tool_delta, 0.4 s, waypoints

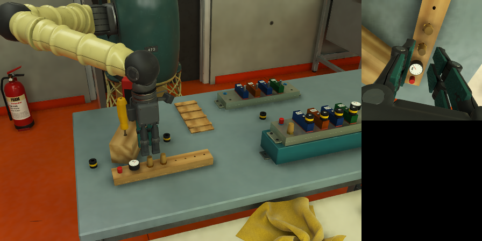R -103 576 818, 0 100 0, 30 0 -96, 32. Base. Camera 677, -1 52 85, 100 2 0

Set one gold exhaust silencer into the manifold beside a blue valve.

R500500549 B500500500
